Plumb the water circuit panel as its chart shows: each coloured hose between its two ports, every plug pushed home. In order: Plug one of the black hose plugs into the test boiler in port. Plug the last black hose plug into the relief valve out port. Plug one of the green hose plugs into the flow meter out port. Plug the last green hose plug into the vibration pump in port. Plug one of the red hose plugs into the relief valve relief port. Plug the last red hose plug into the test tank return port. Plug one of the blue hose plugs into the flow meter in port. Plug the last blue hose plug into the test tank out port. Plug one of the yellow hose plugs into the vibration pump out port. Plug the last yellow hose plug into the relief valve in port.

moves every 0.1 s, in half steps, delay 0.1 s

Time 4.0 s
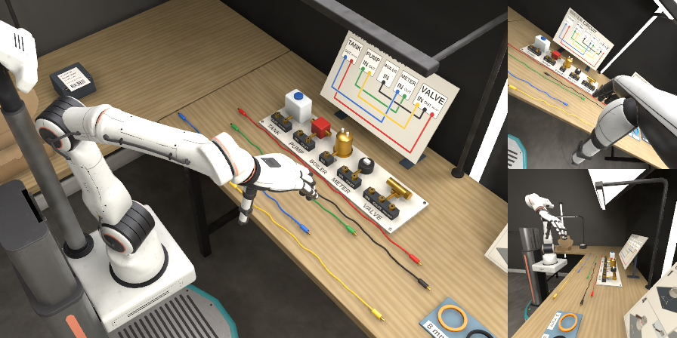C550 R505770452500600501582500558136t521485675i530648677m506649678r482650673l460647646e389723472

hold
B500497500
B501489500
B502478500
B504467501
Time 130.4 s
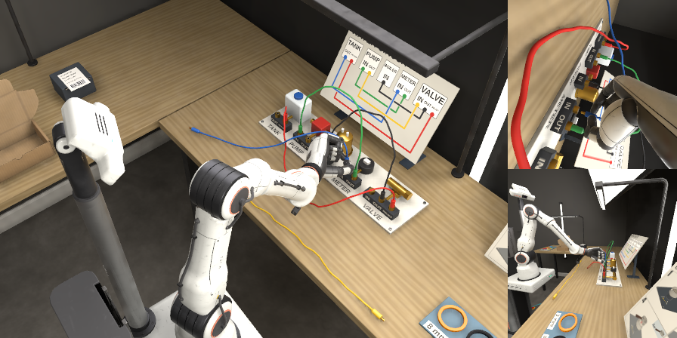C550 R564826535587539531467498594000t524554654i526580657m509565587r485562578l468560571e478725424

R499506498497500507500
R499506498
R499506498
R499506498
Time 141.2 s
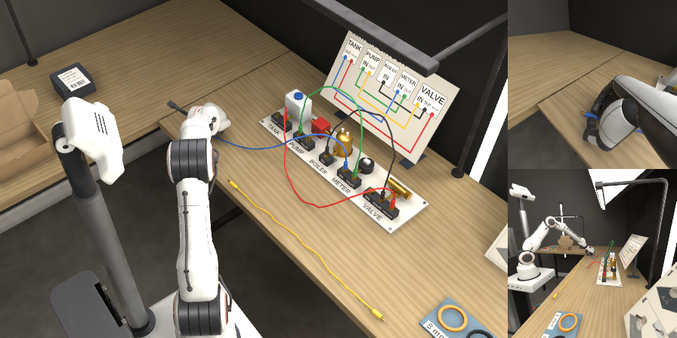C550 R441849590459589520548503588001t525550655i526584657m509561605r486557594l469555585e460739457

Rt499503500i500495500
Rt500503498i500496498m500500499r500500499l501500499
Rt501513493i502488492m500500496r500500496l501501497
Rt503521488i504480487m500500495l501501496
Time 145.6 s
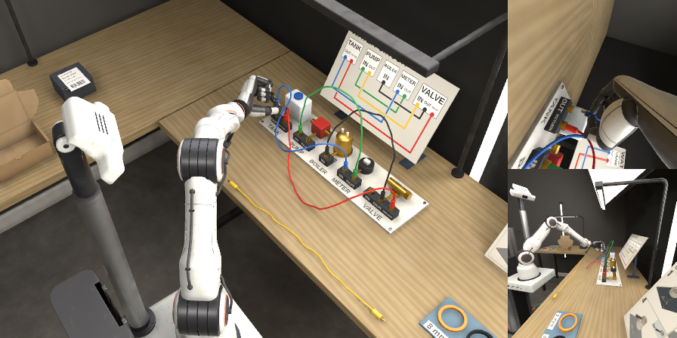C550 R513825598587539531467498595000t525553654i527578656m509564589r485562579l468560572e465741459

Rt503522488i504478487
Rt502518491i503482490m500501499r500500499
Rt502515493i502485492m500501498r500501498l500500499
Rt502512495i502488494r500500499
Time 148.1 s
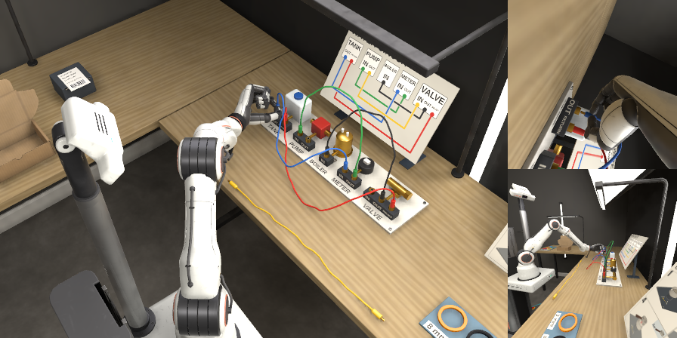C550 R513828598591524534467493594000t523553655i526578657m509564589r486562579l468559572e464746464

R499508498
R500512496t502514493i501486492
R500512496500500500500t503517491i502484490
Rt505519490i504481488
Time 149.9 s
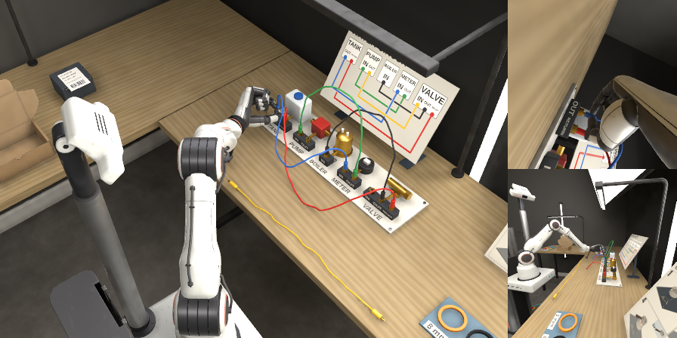C550 R513830598591523534467493594000t522551655i526581658m509564589r486562579l468559572e464746464

R502474499t502506500
R501474497497500499500
R501484497t501501499i501498498m500501502
Rt501506497i501493496m500501497r500501497l500501497
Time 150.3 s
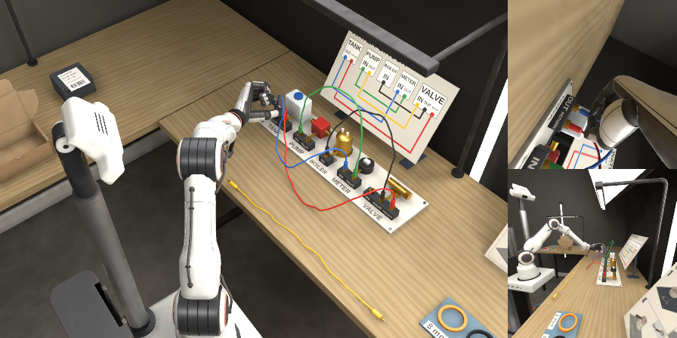C550 R513825598592523532467500594000t524555655i526577657m509561605r486557593l470555584e464744462

Rt501509495i502490494m500500495r500500496l501500496
Rt502510495i502490495m500500495r500500496l501501496
Rt501506497i501494497m500500495r500500496l501501496
Rt500503499i500496499m500500496r500500496
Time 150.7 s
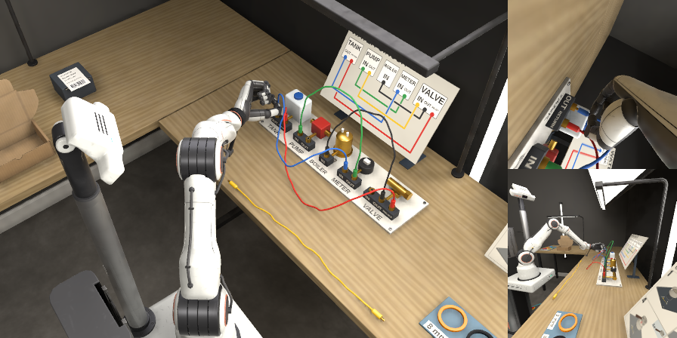C550 R513824598592523532467500594000t525556654i527575656m509562600r486557590l470556581e464744462

Rm500500496r500501496l500501497
Rt501504498i501496498m500500496r500501496l500501497
Rt501505498i501496498m500500496r500501496l500501497
Rm500500496r500501496l500501497
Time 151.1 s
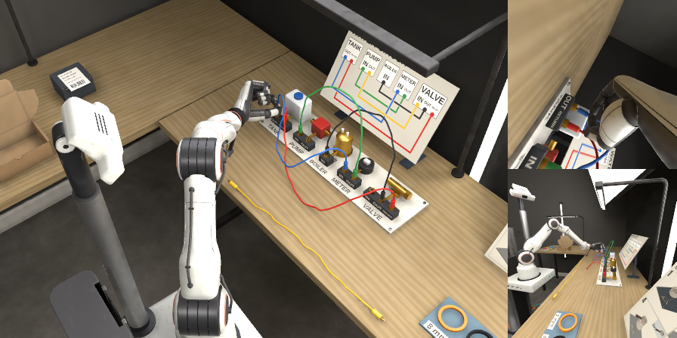C550 R513825598592523532467500594000t524555654i526575656m509562594r486558584l470557576e464744462

R500502500t501506497i501494497m500501497r499501497l500501497
R498504501t501507497m500502498r499502498l500501498
R497510499t501508496i501492496m500502498
R498516497t501509496i501491495r500502499
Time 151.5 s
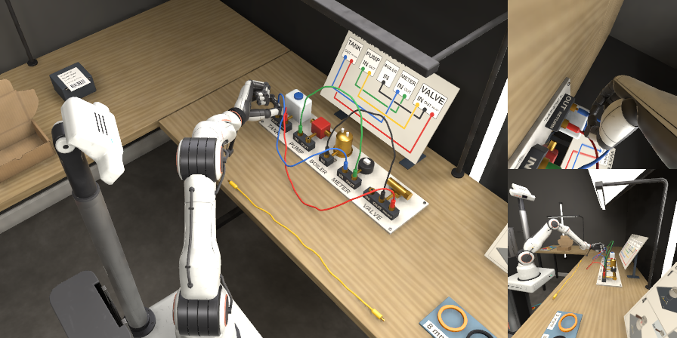C550 R513825599592523532467500594000t524556654i527575656m509563590r486559580l469559573e464744462

R500520496t502511495i502490494
R500524496i502489494
R500526496
R499528494
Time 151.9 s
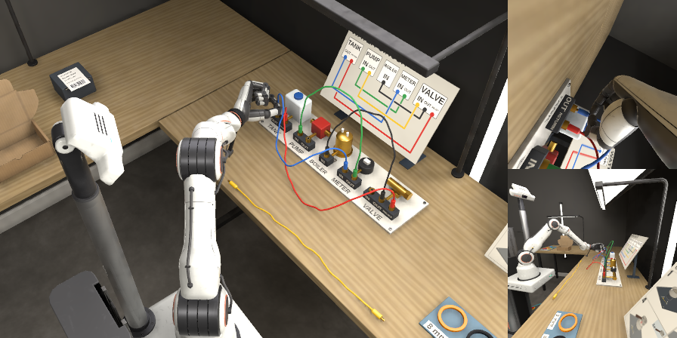C550 R513825599592522532467499594000t524556655i526575657m509564589r486561580l469559572e464745463

hold
Rt502511494
R501528495
hold
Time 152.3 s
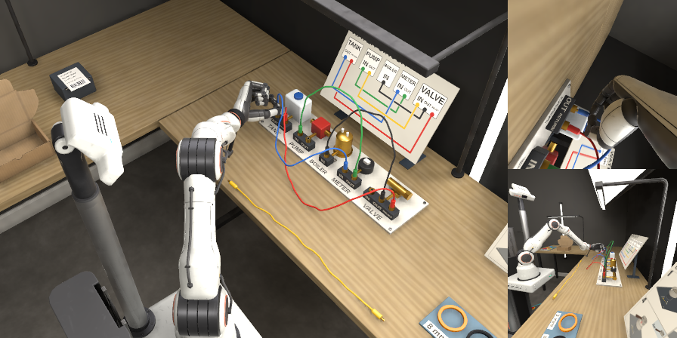C550 R512825599592522533467499594000t524556655i526575657m509564589r486561580l469559572e464745463

R501526495
R502518492
R501510490
R502508487
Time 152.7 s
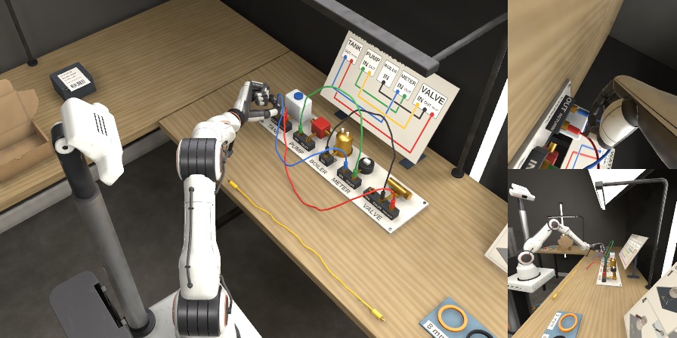C550 R512825599592523532467500594000t524556655i526575657m509564589r486561580l469559572e464744463

R503510489
R502514492
R501518495
R500522496
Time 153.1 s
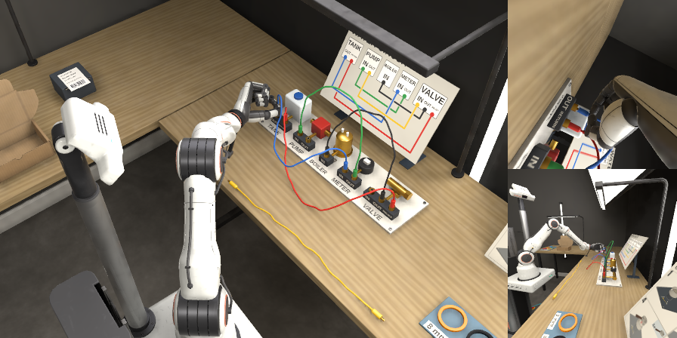C550 R513825597592523532467499594000t524556655i526575657m509564589r486561580l469559572e464744462

R500524496
hold
hold
hold
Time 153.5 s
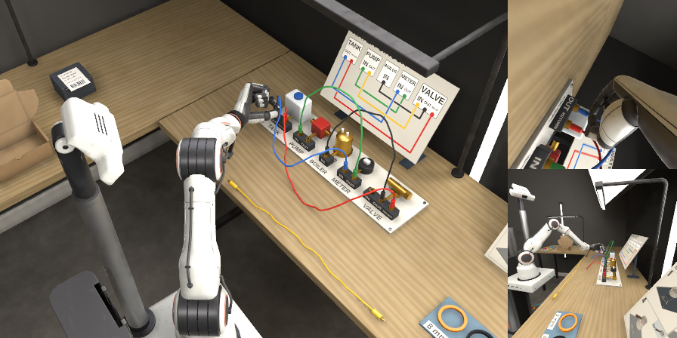C550 R513826598592523532467499594000t524557655i526575657m509564589r486561580l469559572e464745463

hold
R501508497t502509495i502491495m500500502r499500501l500500501
R501500497500500500500t501501497i501500497m500497505r500499502l501497503
R501498497t500492499i499510499m500498513r500497509l502496507
Rt500489500i498513500m500499508r500498507l501497510
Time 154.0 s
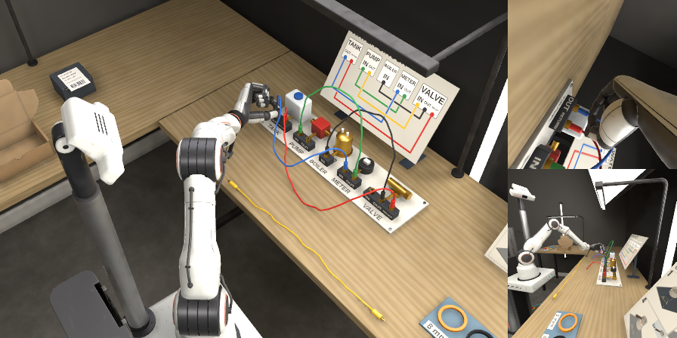C550 R513826598592523532467499594000t525555653i527578655m509561595r486559584l470556576e464744462

Rt500489502i498512502m500500504
Rt500495501i499505501m500500503r500500503
Ri500501500r500500503l501500502
Ri500499500m500500503r500500503
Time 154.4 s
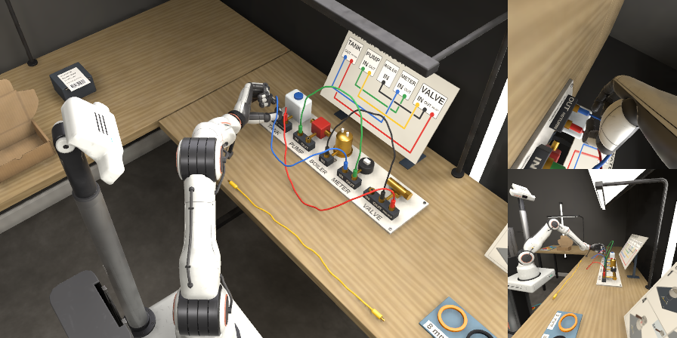C550 R513826598592523532467500594009t524545655i525589657m509561601r486558589l469555583e464744462

Rm500500503r500500503
Rm499500503
R498496497r500499502
R486494492500498500500
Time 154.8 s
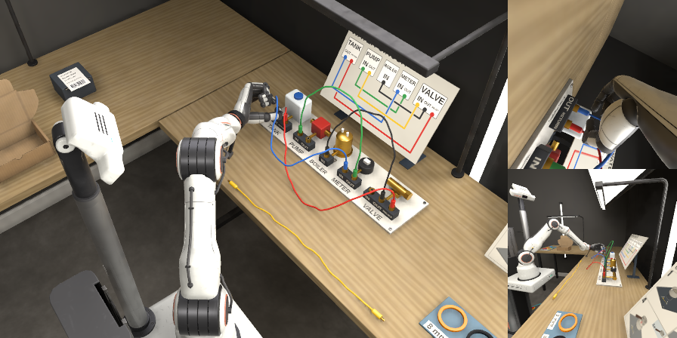C550 R513826598592523532467500594009t524545654i525589657m509561605r486558593l470555584e464744462

R469486488498496501500
R446466481501492502500
R431440472505490504500
R441410461517488520500
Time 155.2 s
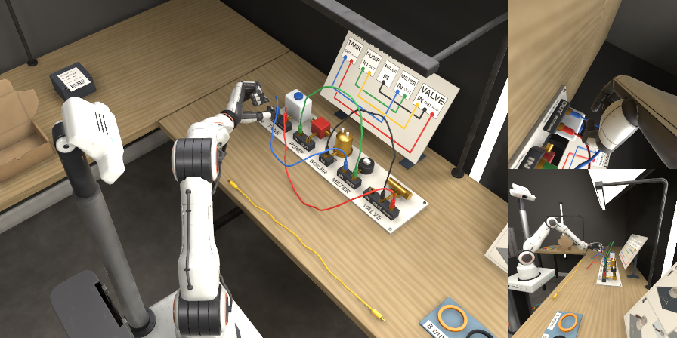C550 R504821595590523537462499593009t524545654i525589657m508561605r486557594l470555584e462741458

R459390452528488539500
R479388435532490549500
R493402423528492553500
R501408413527494561500
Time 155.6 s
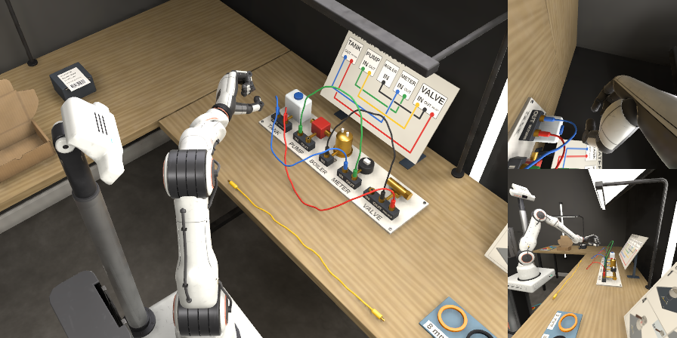C550 R495800584577539551459469586009t524545655i525589657m508561605r486557594l470555584e462728437

R502414407527496563500
R506418405526498566500
R508422409523500565500
R504448414515502563500
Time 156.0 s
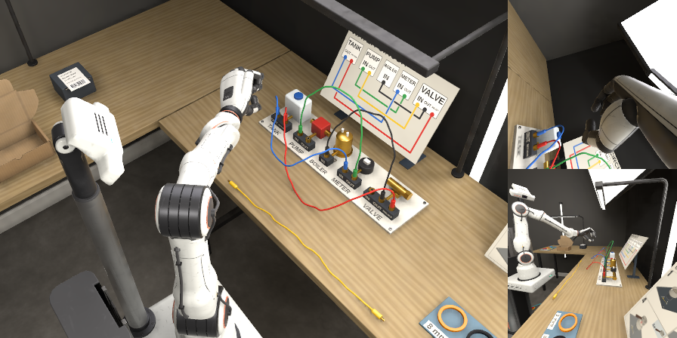C550 R494782565551559563479438575009t524545655i525589657m508561605r486557594l470555584e463720408

R496484420508504563500
R491520431500506561500
R486546438492506556500
R484560442490508553500
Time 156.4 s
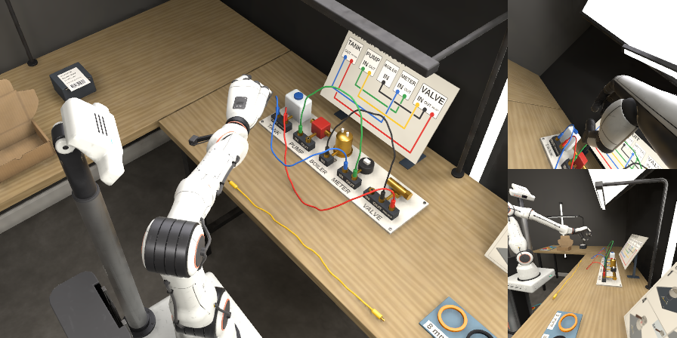C550 R491782549521573565511432573009t524545655i525589657m508561605r486557594l470555584e459721388

R484564442488510549500
R483566445487512548500
R482570443484514547500
R478586436480518552500
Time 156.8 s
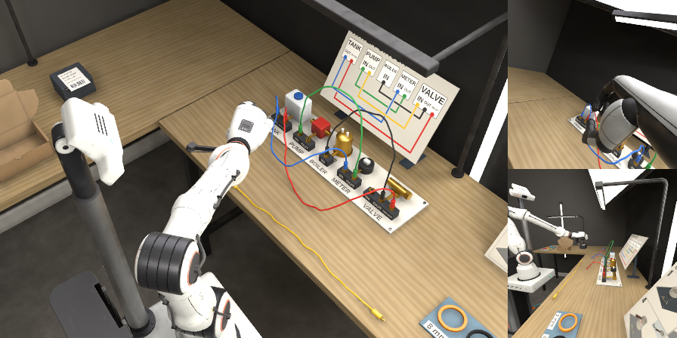C550 R484799534494583556544452576009t524545655i525589657m508561605r486557594l470555584e457723379

R475594436477522551500
R483572457481516538500
R496534482489508516500
R500520493491506508500
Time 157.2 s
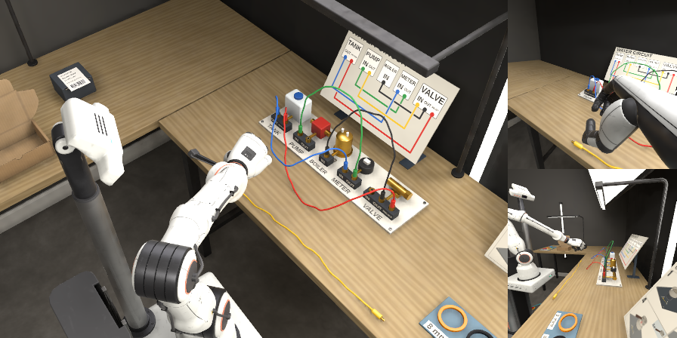C550 R479813525477585548562475574009t524545655i525589657m508561605r486557594l470555584e456724377

R501518495492506507500
R500518496493506504500
R499520494493506504500e506496510
R499520494494506506500e503512501
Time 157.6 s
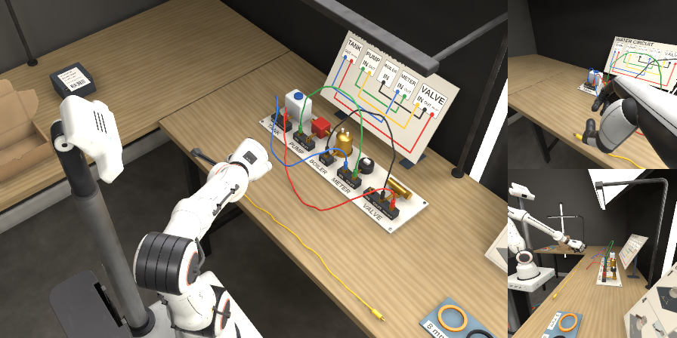C550 R479818524473586544566483573009t524545655i525589657m508561605r486557594l470555584e457721380

R499520494494508506500e503510501
R499514494496506505500
R499540491489508509500
R499572491481512514500
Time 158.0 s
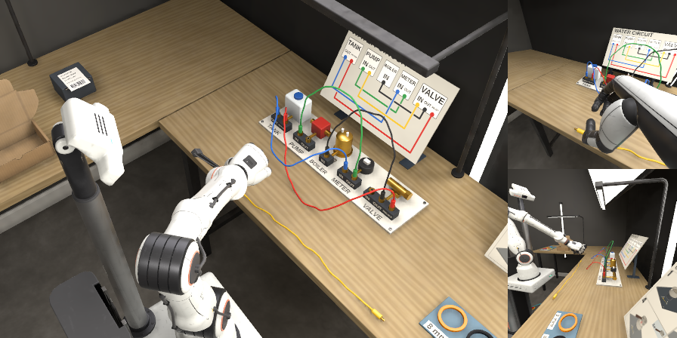C550 R478823522472586542570489571009t524545655i525589657m508561605r486557594l470555584e457723380

R499576494479510512500
R500560496485504507500
R502530496492502502500
R503510498
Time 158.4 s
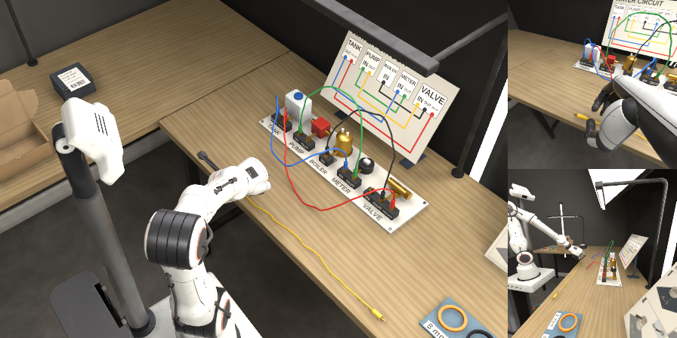C550 R478838521467589532574504567009t524545655i525589657m508561605r486557594l470555584e460721393

hold
hold
hold
R498504508
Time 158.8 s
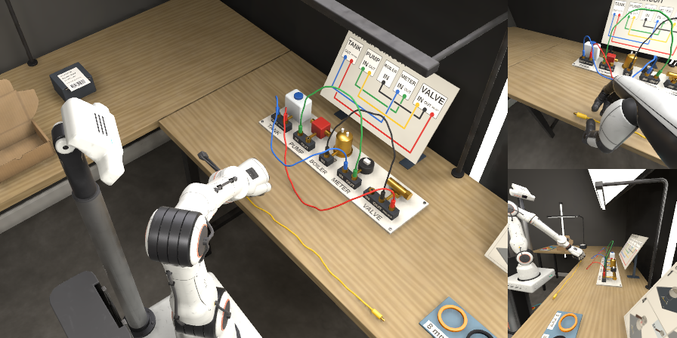C550 R478838521467589531574504567009t524545655i525589657m508561605r486557594l470555584e460721393

R493512519
R490518522
R493518519
R493516516
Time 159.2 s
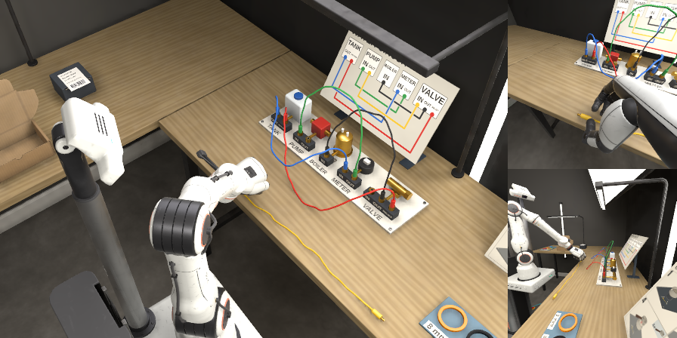C550 R476841525467589531574504567009t524545655i525589657m508561605r486557594l470555584e461720398

R496514512
R500514507
R500514504
R500516500
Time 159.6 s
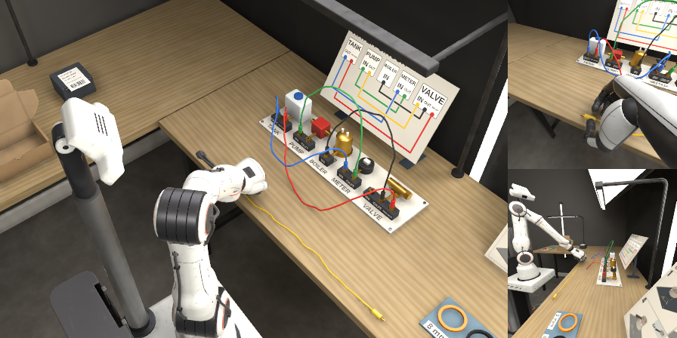C550 R475845527467589531574504567009t524545655i525589657m508561605r486557594l470555584e463720405

R499514498
R499512498
R500508500
R501504497503500501500
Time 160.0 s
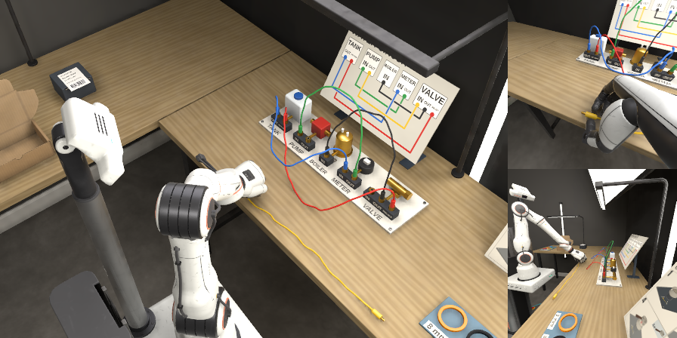C550 R475848528468589531574504567008t524545655i525588657m508561605r486557594l470555584e463720408

hold
hold
hold
Rt500504500i500497500
Rt500505500i500495500
